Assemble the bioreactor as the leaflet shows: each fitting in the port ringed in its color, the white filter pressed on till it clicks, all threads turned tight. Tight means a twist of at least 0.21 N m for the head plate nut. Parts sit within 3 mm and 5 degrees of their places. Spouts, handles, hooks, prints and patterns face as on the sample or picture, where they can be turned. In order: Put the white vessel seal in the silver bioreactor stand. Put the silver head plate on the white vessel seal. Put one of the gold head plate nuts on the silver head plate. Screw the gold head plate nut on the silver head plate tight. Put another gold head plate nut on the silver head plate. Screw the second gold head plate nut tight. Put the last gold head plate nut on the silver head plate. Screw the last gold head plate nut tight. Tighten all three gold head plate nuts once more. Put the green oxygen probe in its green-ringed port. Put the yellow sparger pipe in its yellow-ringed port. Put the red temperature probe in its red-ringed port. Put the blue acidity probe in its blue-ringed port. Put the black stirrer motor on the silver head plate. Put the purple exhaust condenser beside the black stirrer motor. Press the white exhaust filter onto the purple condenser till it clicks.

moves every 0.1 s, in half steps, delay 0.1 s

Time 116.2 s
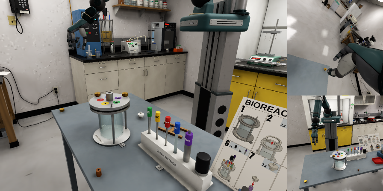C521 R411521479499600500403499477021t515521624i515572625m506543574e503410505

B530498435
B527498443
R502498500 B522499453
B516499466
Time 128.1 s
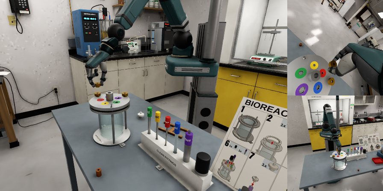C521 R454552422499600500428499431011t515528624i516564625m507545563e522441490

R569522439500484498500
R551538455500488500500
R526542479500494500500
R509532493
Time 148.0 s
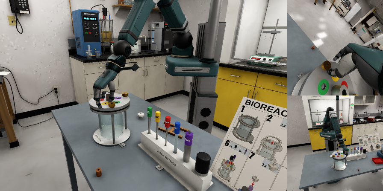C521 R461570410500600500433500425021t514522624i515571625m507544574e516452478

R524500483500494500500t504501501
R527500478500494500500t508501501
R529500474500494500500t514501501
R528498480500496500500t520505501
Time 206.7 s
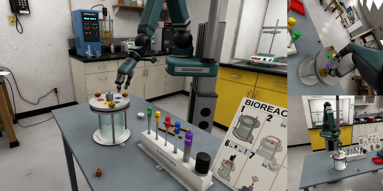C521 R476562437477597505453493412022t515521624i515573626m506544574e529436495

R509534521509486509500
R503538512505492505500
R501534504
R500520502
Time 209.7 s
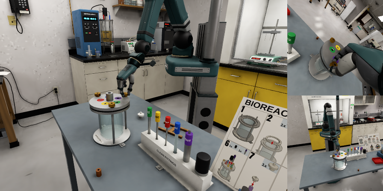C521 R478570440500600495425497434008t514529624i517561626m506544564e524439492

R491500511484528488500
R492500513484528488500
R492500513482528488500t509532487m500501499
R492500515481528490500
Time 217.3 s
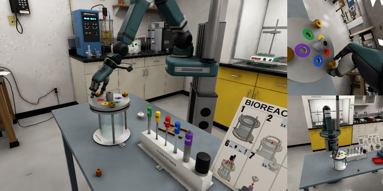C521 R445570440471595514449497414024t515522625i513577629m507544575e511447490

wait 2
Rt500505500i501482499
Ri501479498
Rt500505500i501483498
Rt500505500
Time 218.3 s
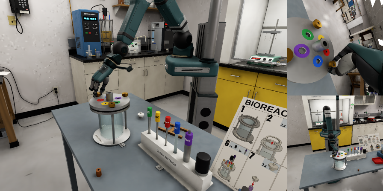C521 R445570440471595513449496414012t515526625i520561628m507544573e511447490

Rm500500497
Rt507534486m500500497
R499500506500504498500t510534486m500500497
R497500508497510492500i506460480m500500497
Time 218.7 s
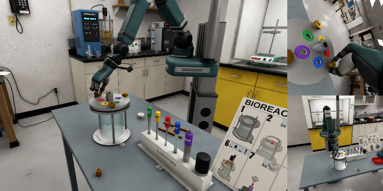C521 R445570439471595513449496414010t511526624i517560628m507544569e512447490

R495500509493516489500
R495500509490522485500t511534486m500500497
R495500509488526483500
R495500511488528483500m500500497
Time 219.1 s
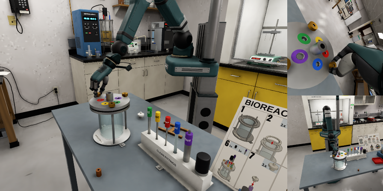C521 R445570439480597511440496420010t510526624i517560628m507544566e511448490

R495500511486528484500
R494500513486528486500t516534486m500501498
R494500513486528486500
R496500515484528486500t519535486
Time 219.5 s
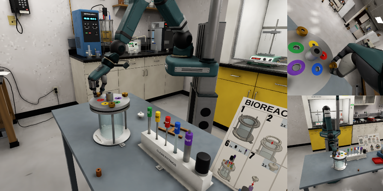C521 R445570439492600503425496434010t507527624i517559627m507544563e511448491

R498500512484530488500
R498500514482530488500t521535486
R498502514482528488500
R498502514483528490500t521536485i507461480
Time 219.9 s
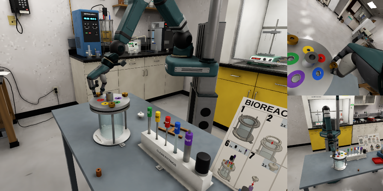C521 R445570439500600491413496451010t507527624i517559628m507545563e510448491

R497502523481528490500t494520491i506463479
R505500526481528490500t491505498i506467481
R509500527483526492500t491503499
R509500525487518494500
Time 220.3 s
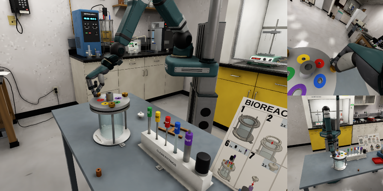C521 R443570438503597476405495470000t527552616i517550625m507545563e509448492

Rt492504498
hold
R503496506500500500500
hold
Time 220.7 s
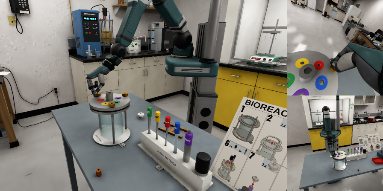C521 R443570438503595470403495477000t527552616i518550625m507545563e509448492

Rt493508496i506469481
Rt493508495i506470482
Ri505470482
R502498504500500500500t494506496i505472484
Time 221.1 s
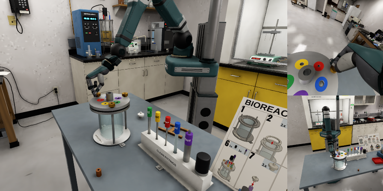C521 R443570438502595469403495477000t527551616i517547624m507545563e509449492

R502498504t493500499i503479489m500501498
Rt492495501i501487494m500501497
Rt491489503i499495497
Rt490485504i497501500m500500499
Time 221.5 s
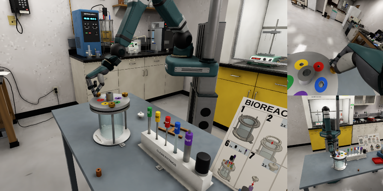C521 R442570438502595469403495477000t529546616i520546624m507546560e508449491

R500500500500500500500m500499503
Rm500498505
Rm500499506
Rt495497502
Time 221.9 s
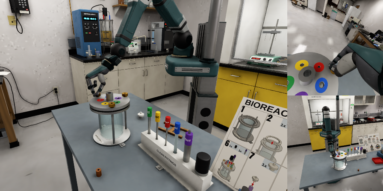C521 R442570437502595469403495477000t523536619i517548624m507545563e508449491

Ri499501500m500500503
Rt494496503i498504501m500499502
R501502506t494491503i497514503m500499505
Rt494486503i497522503m500500506
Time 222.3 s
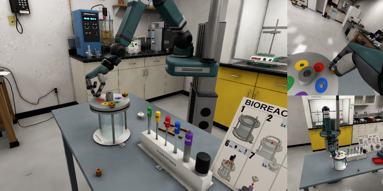C521 R442570437502595469403495477000t522536620i517549625m507544567e508449491

Rt494486503i498520501m500500506
Rt492484503i499512499m500500502
Rt490484503m500500501
R507506505t488482503
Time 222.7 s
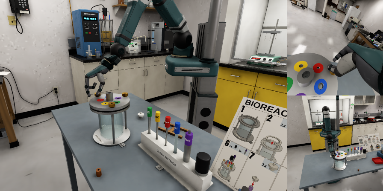C521 R442569437502595469403494477010t522532621i515570627m507544574e508449491

Rt487481503
Rt486480502
Rt485479502
R511510507t484479501
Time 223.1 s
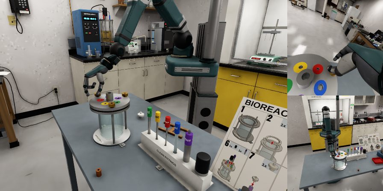C521 R441569437502595468403494477014t520529623i514572626m507544574e509449491

Rt483479501
Rt482478500
R511512511t482478500
Rt481477500
R511512511t480476499
hold
R511512511t479475499
Rt478474498
Rt477474498
Rt476474498
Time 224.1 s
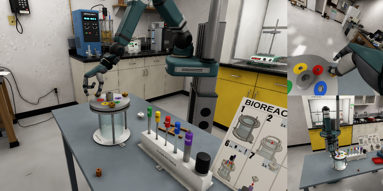C521 R441568436502595468403494478016t519527624i514572626m507544574e509449491

Rt476473497
Rt475473497
Rt475473496
Rt479482495
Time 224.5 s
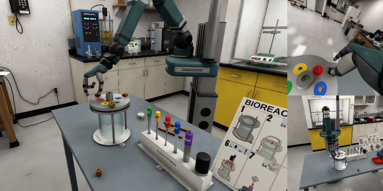C521 R442569437502595469403495478027t514516625i514572626m507544574e509449492

R504504498t499500500
Rt506509502
R502500500t511514503
R504486503500500500500t514516503
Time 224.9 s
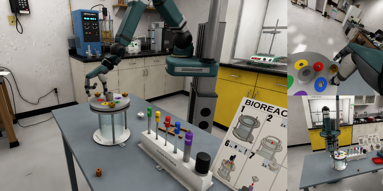C521 R443570438503595469403495477041t496502622i514572626m507544574e509449491

R507468505502498502500t514514501
R506464503510488503500
R502472502519478506500t506505500
R499480496523474505500
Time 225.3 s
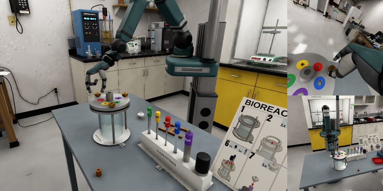C521 R444564439503597475405495471023t514520624i514572626m507544574e513445494

R499482494523472505500
R501482496521472505500
R502484498521474505500
R500488498517478504500
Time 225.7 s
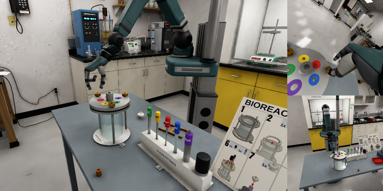C521 R444560438502599490412497453021t515521624i514572626m507544574e514443494

R500490498513482504500
hold
R500498500502496500500
hold
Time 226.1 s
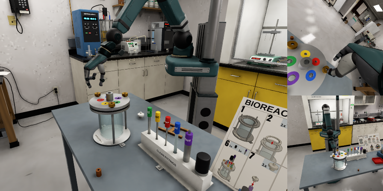C521 R444558439500600500419500442021t515521624i514572626m507544574e515443494

R500500500500500500500
R502498498
R502490500500496502500
R502482502503492506500
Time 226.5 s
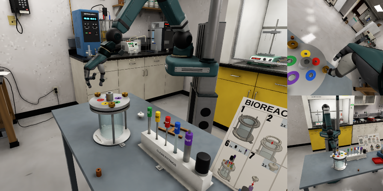C521 R444558438500600500419500441021t515521624i514572626m507544574e515443494

R504486501507486509500
R506500503510478513500
R504510503512476515500
R504516503512476515500
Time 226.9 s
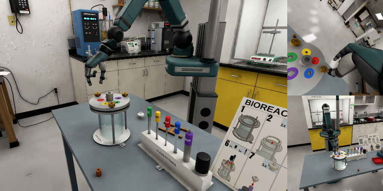C521 R444556439493600505426498433021t515521624i514572626m507544574e517441495

R506522503512476515500
R508528503512476517500
R506538503510480513500
R504544501507486509500
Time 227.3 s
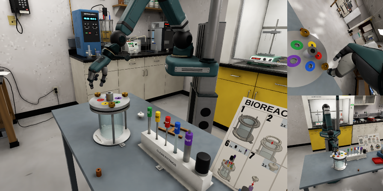C521 R445561440480597511440497420021t515521624i514572626m507544574e516443494

R502542500503492506500
R500534500
R502520500
hold
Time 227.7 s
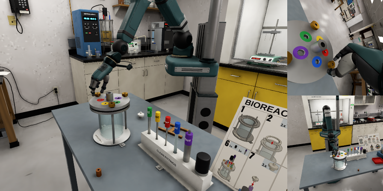C521 R445569440474596513446497416021t515521624i514572626m507544574e512447490

hold
hold
Rt500504500i500491500
hold
